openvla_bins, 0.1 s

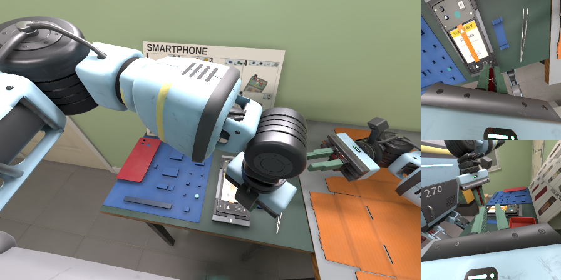R 239 52 391, -98 13 -12, -18 -74 65, 20. L 85 141 368, 0 66 75, 72 52 -45, 10. Base. Head 9 49. Camera 439, 0 -66 -75

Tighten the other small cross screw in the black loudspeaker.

128 128 128 128 128 128 46 128 128 128 128 157 161 0 128 128 128 128 128
